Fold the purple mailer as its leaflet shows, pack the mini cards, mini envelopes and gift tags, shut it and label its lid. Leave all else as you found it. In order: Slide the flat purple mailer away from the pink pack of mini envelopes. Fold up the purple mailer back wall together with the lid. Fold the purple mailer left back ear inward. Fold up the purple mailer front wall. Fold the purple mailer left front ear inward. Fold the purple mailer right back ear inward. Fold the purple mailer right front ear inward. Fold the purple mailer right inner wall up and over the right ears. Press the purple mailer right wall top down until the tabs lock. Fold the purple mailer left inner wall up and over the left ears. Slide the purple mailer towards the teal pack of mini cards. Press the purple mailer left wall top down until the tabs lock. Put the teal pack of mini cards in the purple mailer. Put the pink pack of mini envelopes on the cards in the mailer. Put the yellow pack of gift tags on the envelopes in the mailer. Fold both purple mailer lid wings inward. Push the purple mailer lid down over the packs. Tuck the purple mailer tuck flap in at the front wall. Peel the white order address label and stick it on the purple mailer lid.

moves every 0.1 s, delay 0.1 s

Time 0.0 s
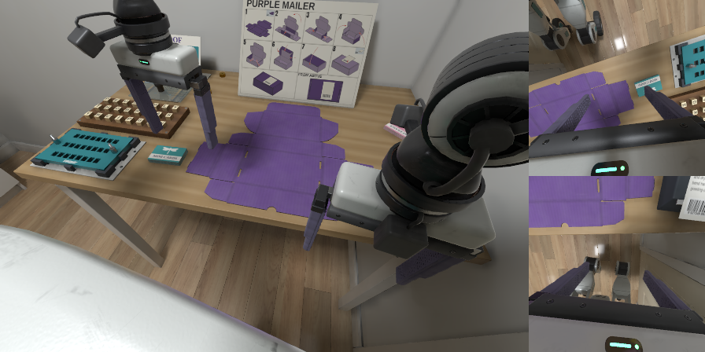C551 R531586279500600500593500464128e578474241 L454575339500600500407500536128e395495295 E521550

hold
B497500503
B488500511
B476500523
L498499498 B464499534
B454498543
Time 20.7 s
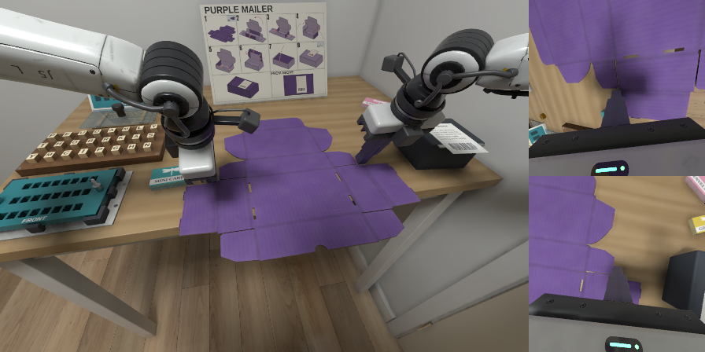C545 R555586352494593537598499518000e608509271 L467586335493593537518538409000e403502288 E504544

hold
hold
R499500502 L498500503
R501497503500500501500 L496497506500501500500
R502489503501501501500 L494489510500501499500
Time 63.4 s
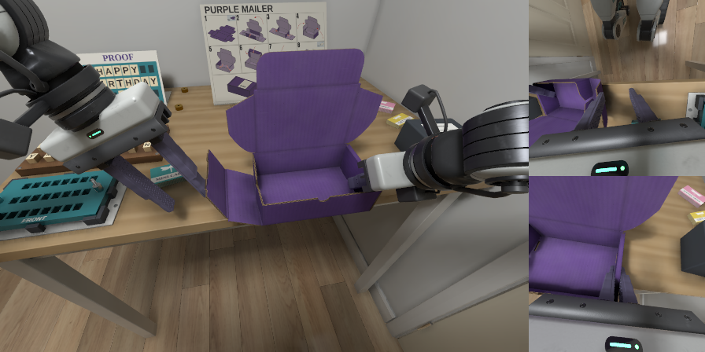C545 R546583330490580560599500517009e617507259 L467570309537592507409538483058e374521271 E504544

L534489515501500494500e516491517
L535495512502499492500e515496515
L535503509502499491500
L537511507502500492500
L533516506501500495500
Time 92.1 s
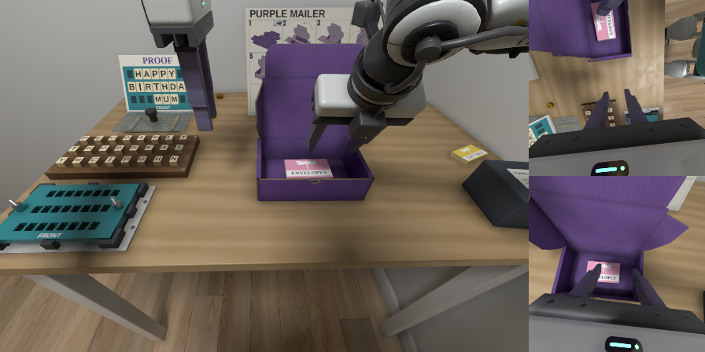C545 R533565337501587549600501496072e599498272 L472549334500600500503500400036e414492287 E504544

R556496500495515500500e521505482
R557499501498517500500e520505481
R556500505499516499500e518507484
R555500510500515499500e515508488
R554500516500514499500e511508492
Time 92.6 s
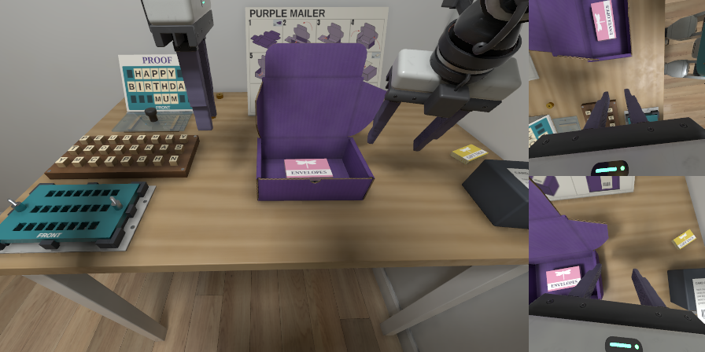C545 R563562338512592539595501470072e611502262 L472549334500600500503500400036e414492286 E504544

R552500520500513500500e507507496
R552501522500513499500
R551500522500513499500
R551500521500512499500
R551500522501512499500
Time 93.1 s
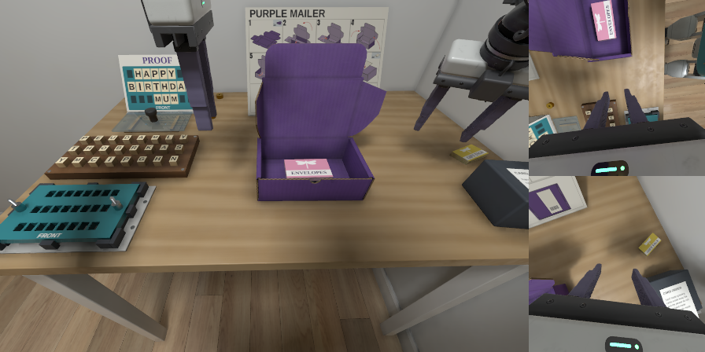C545 R592563348521592534585500447072e615506261 L472549334500600500503500400036e414492286 E504544

R551501522501513499500
R549503520501515499500
R543511513501522500500e489503516
R536518507501527500500
R525517503501524499500
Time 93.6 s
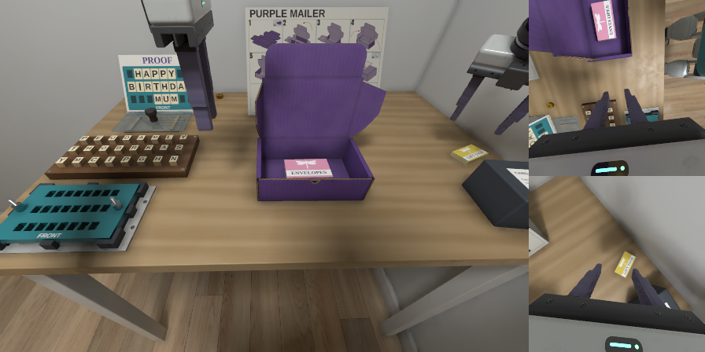C545 R619565358530592526565500424072e612509267 L472549334500600500503500400036e414492286 E504544

R515514500500518499500
R506508499500510499500
hold
hold
hold
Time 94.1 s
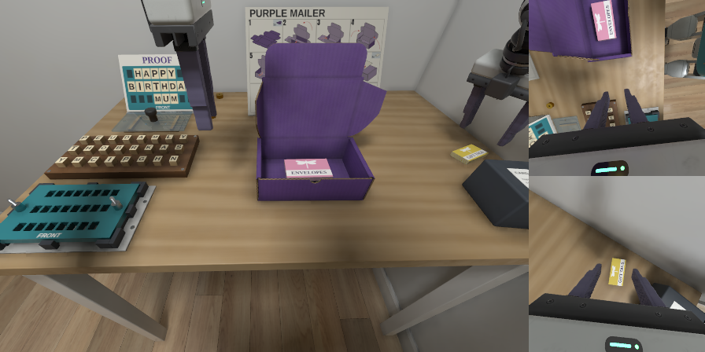C545 R626571359537591517542500409072e608511273 L472549334500600500503500400036e414492286 E504544

R502509500500500500490
R504520500500501500500
R506528500
R506529500500501500500
R504522500
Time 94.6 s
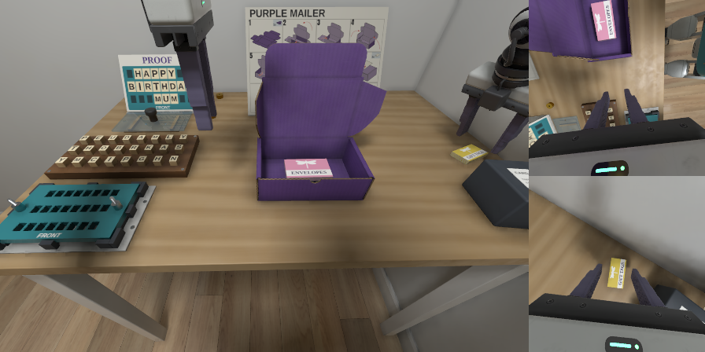C545 R628578359537591516541500409062e609514273 L472549334500600500503500400036e414492286 E504544

R502513500500500500471
R500505500
R500502500
hold
R500501500
R499493500500500500490
R497483499500499500500
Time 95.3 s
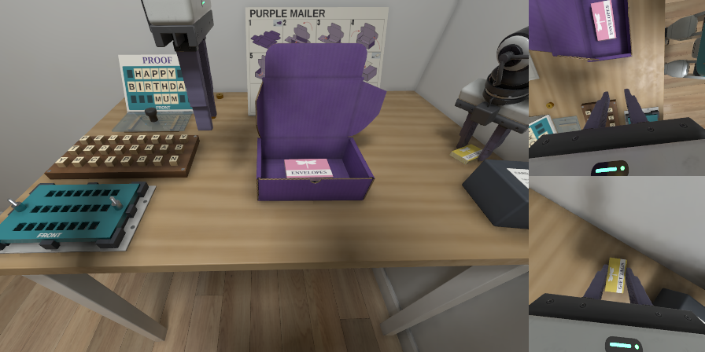C545 R629585359537591516540500409041e610517273 L472549334500600500503500400036e415492287 E504544

R491469500500493500500
R486460501500487500500
R479461500500480500500
R471467498500476501500e507485483
R463478492500478500500e508488483
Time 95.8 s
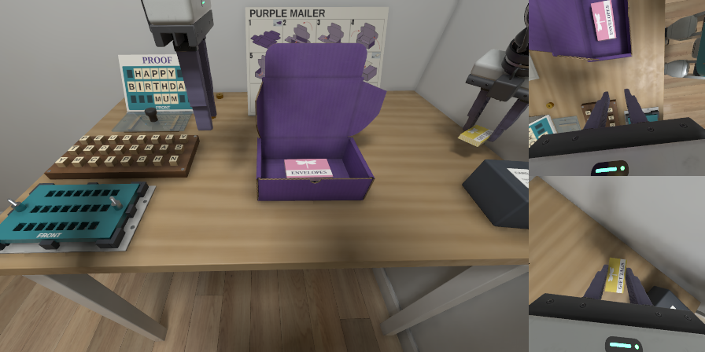C545 R623569359534591523557500418041e611511269 L472549334500600500503500400036e415492286 E504544

R456488486500482500500e508492485
R451496482499485500500e507495487
R449499479499487501500e504495490
R448501478499488501500e502495493
R447501478499488501500e500494496
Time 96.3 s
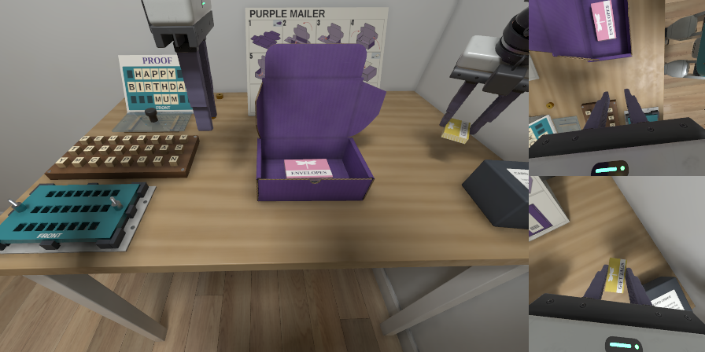C545 R599562351524591533581500441041e615506261 L472549334500600500503500400036e414492286 E504544

R447500478500487501500e497493499
R447501479500487500500
R447501482499487500500
R445500485499486501500
R444500491499484501500e484491513
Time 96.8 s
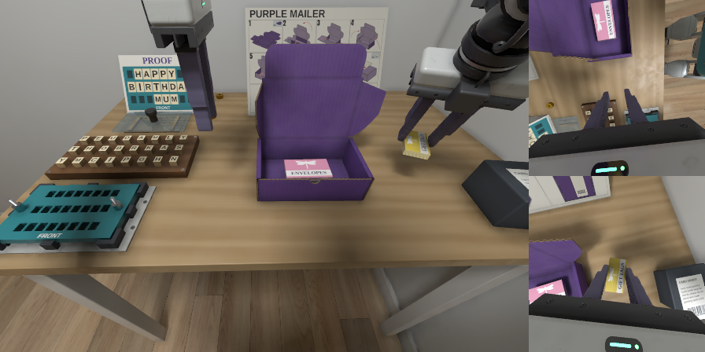C545 R570563340516591538593499463041e613503261 L472550334500600500503500400036e414492287 E504544

R443501496500483501500e479490516
R443502500500484501500
R443504500500485501500
R445505501500487500500
R449507501500490500500e469495520
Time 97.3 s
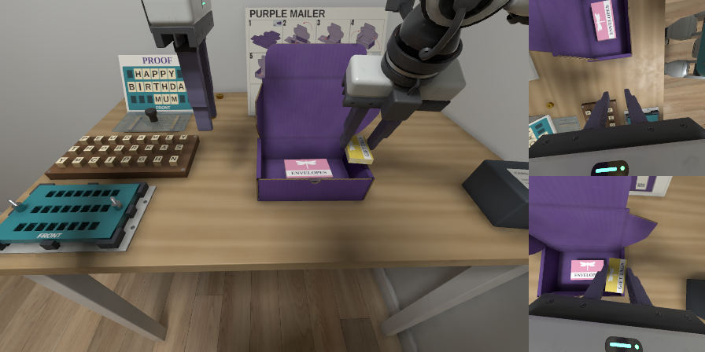C545 R539563337504591540600500491041e601499271 L472549334500600500503500400036e414492286 E504544

R461507501500493501500
R475504501500496501500
R488502500500498501500
R496500500
hold
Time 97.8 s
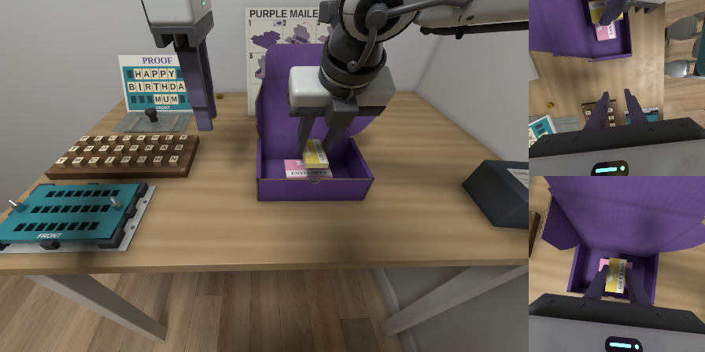C545 R521566337499592540600500503041e589497278 L472549334500600500503500400036e414492286 E504544

hold
R501506502
R500514505
R500522507
R500525507
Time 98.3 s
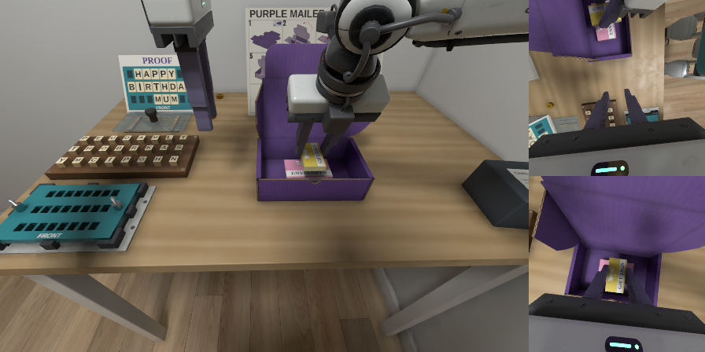C545 R521570339499592540600500503041e589499279 L472549334500600500503500400036e414492286 E504544

R500521504
R500513502501500500515
R500505500
hold
R500502500
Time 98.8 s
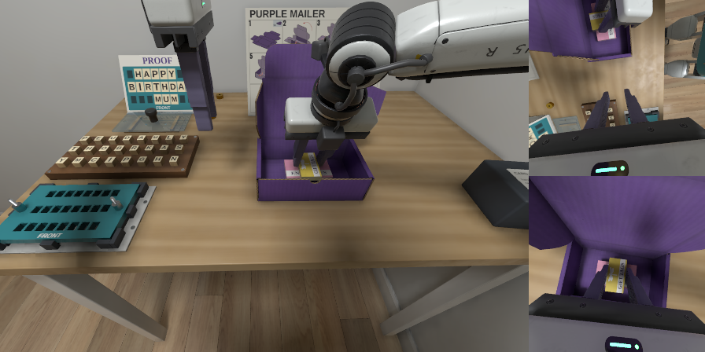C545 R521578340499591541600500503041e589503282 L472549334500600500503500400036e414492287 E504544

hold
hold
hold
hold
R501492499 L501499501500497500500
R501483498 L503497502500493500500
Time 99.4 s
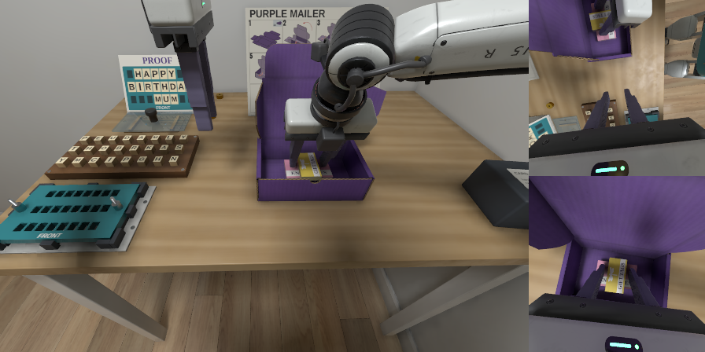C545 R521578340499591541600500503056e589503282 L472549334500600500504500400036e414492286 E504544

R503471496499502501500e502487490 L505494503501488500500
R507462493498506503500e505484487 L507493505501483499500
R513460491497511505500e509486485 L508492506501480499500
R518463491495517507480 L509491507501479499500
R521470495493523508500 L509491507501479499500
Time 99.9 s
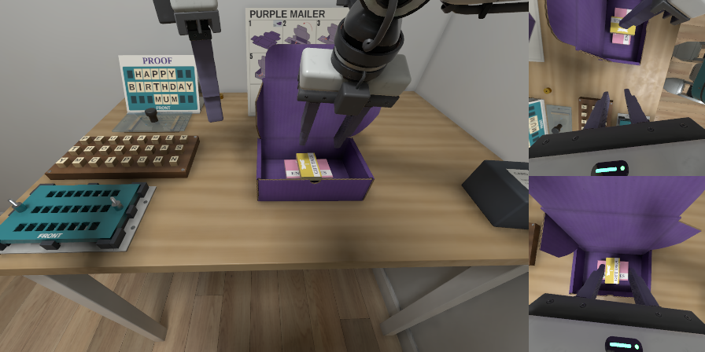C545 R525560337498593538599506491056e592497276 L475546336501600501532501405036e418490286 E504544

R522477499493527509500 L508491507501479499500
R522482503492529510500 L508491507501479499500
R522484506492530510500 L509491507501479499500
R521485507492531509500e498496498 L509491507501479499500
R520485508492532509500e496495499 L508491507501479499500
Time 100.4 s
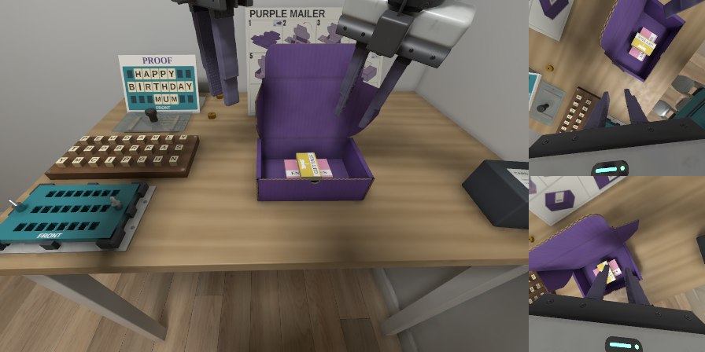C545 R537548338497597525578517440036e595495272 L480541340502600503567501426036e425488286 E504544

R519485510492532508500e492496502 L508491507501479499500
R518486511491531506500 L509492507501479499500
R516487513491531505500 L511494507501480499500
R514489515491531505500 L513497507501482499500e520497499
R514492518492531504500 L518503507501485499500e522500502
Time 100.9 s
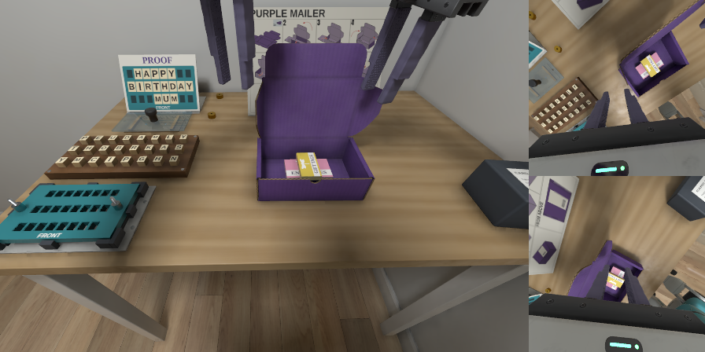C545 R547540344495599510528511405036e589493274 L485537344502600506590500457036e434486286 E504544

R512496521492528503500 L521506507501488499500
R508499519494521502500 L518507506500491499500
R504502514497514501500 L512505504500495500500
R502501508499507500500 L506502502501498500500
hold
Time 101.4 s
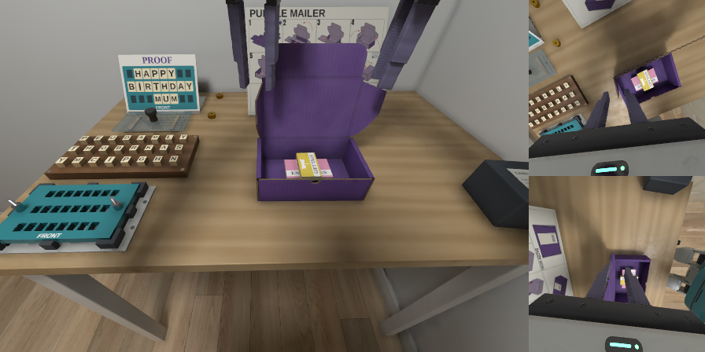C545 R551539352492600501487500401036e576496283 L494539347502600506596500473036e444488287 E504544

L499500500500500500500
hold
hold
R500505501499498500500 L501506501499499500500
R500511503498495500500 L501512502498499500500
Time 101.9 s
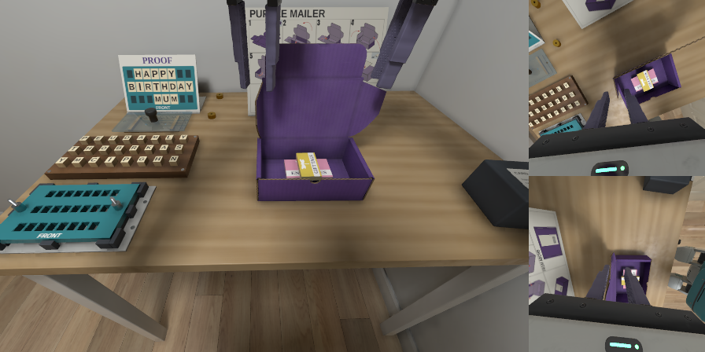C545 R551539353493600501487500401036e575497284 L494539347502600507596500474036e444488287 E504544

R499520505497491500500 L501519504497498500500
R499524505497489500500 L501522504497497500500
R499521504497491500500 L501520503497497500500
R500514503498494500464 L501514502497498500464
R499507501499497500500 L501507501
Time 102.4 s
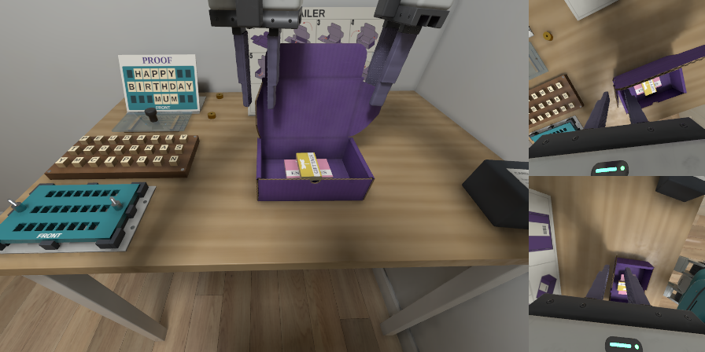C545 R551550355493600494503494400036e572503288 L494549348502600501598499478036e445493291 E504544

hold
R500500500 L500500500
hold
hold
R500500500500501500500
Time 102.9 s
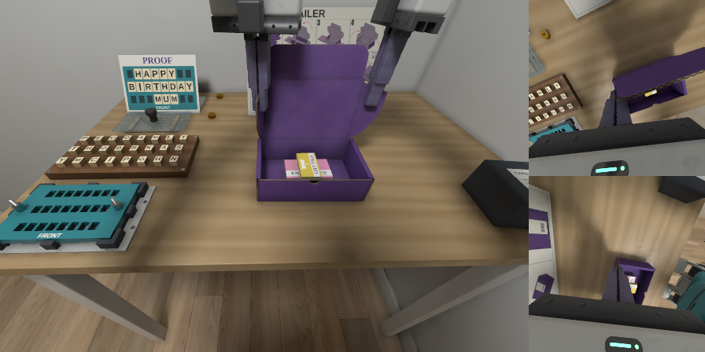C545 R551551355493600494505494400002e571504289 L495551349502600500598498478002e446494292 E504544

R500500499500505500500 L500500500501499500500
R500500498501510500500 L500500500502498500500
R499500496503518500500 L501501500503497500500
R499500494504524500500 L501501499504496500500
R499500494503526500500 L501501499503495500500
